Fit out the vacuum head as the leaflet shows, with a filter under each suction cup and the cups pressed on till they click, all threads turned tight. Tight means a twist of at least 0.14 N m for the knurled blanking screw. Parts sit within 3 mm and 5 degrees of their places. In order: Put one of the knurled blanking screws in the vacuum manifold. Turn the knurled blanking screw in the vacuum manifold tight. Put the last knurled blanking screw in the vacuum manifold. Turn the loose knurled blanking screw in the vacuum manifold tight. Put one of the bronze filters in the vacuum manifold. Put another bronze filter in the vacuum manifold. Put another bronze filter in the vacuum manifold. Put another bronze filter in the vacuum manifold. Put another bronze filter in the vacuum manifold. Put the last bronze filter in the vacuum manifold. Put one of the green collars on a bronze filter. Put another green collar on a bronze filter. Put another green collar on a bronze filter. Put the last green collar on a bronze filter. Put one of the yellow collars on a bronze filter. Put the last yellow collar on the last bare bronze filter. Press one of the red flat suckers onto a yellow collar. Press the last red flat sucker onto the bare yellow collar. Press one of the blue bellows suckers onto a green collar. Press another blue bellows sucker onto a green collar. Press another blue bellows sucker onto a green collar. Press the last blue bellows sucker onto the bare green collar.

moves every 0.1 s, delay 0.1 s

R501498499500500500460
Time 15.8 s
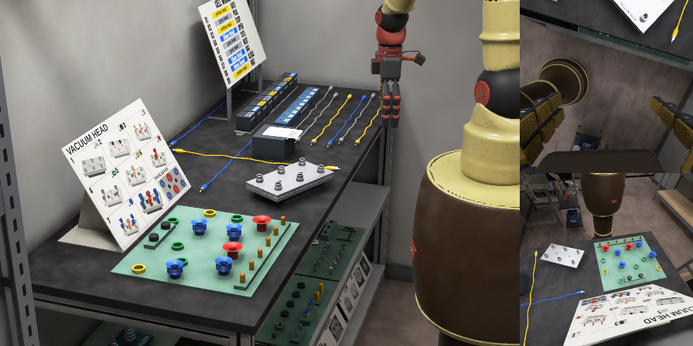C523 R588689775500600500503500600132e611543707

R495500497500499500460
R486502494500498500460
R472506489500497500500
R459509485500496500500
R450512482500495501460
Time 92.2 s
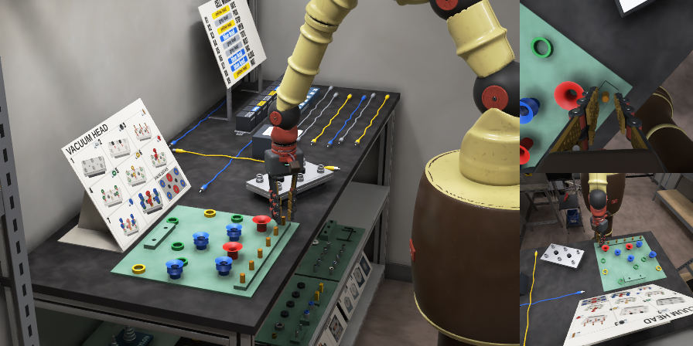C523 R518740734501600500594499533023e558578704

hold
hold
hold
hold
hold
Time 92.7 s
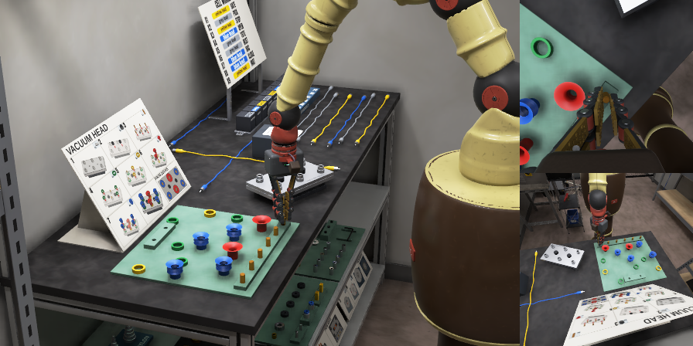C523 R518740734501600501594499533010e559578704

R501488499
R501478500
R502468505
R505467512
R507470530
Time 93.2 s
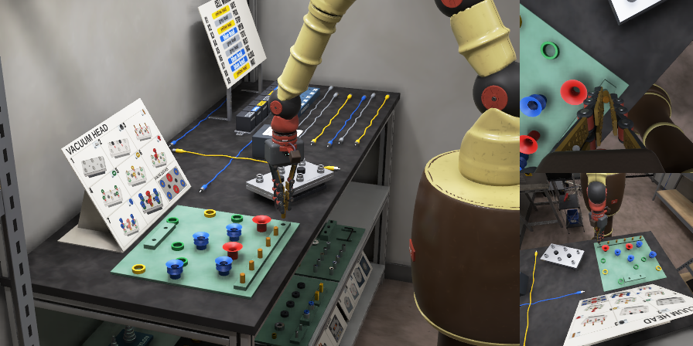C523 R518729736500600501594500533010e563571703

R510476545
R512484556
R512489557500500500500
R512492557
R512492556
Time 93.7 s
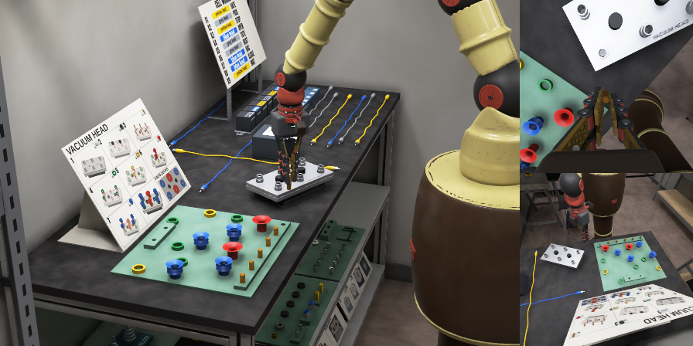C523 R523722763500600499594500533010e570571715

R513493556
R512493557
R512493557
R512493558
R513494557
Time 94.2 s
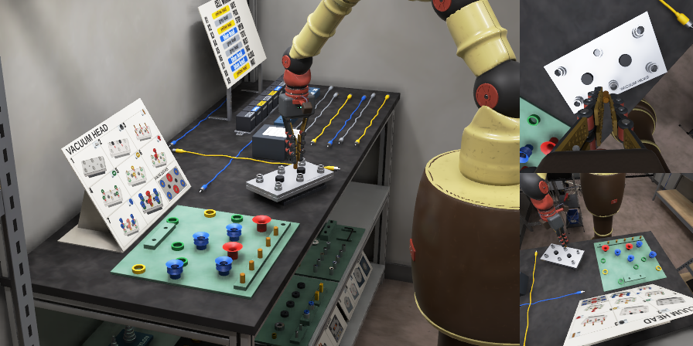C523 R529719793500600499594500533010e575579729

R513495556
R511497551
R509501544
R506507528
R504510514
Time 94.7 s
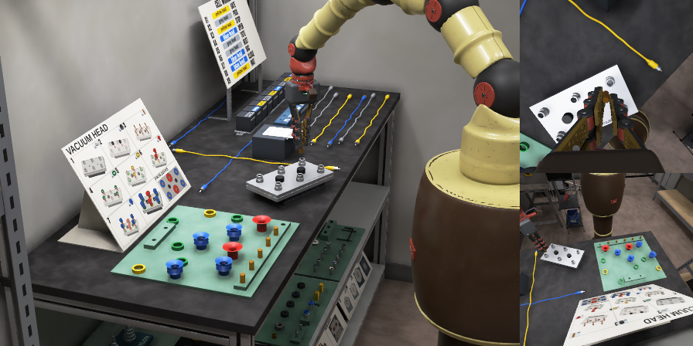C523 R534720816500600499594500533010e578590740

R502508503
R501504499
R501501498
R501500498
R501499499
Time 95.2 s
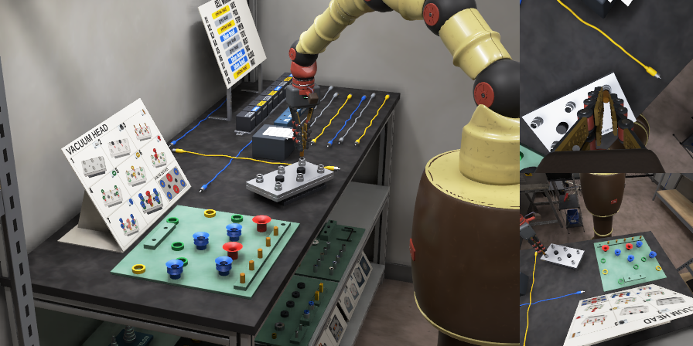C523 R534724818500600500594500533010e578594742

hold
hold
hold
R502499498
R502500497
R502502498
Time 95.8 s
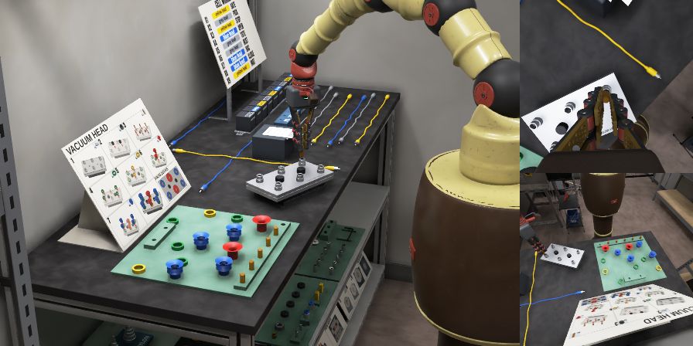C523 R534724818500600500594500533010e578595742

R501503498
R501505499
R501505499
R501503499
hold
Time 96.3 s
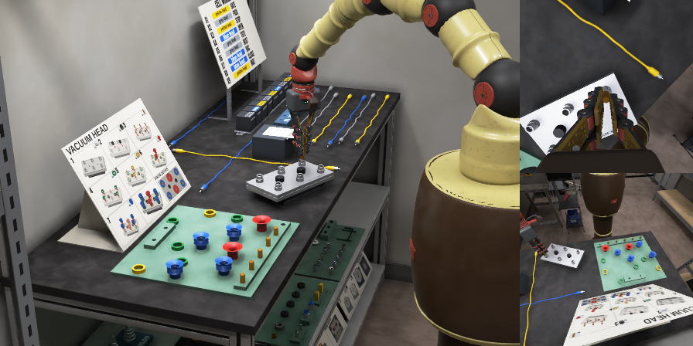C523 R534727818500600500594500533010e578597743

hold
hold
R501502498
R501505499500500500513
R501507499
R501504499
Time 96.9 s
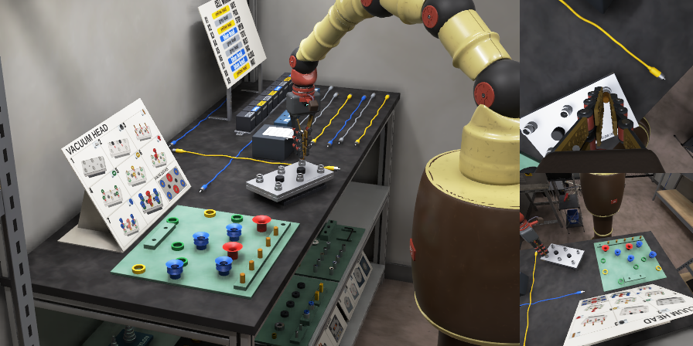C523 R534730818500600500594500533010e577598743

hold
hold
hold
hold
hold
R501489499
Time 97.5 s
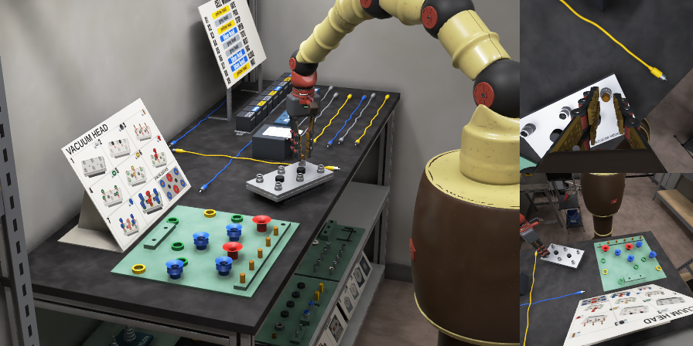C523 R534730818500600500594500533023e577599743

R501480495
R498474484500499500500
R495478468500499500503
R491486454500498500500
R489494446500498500500
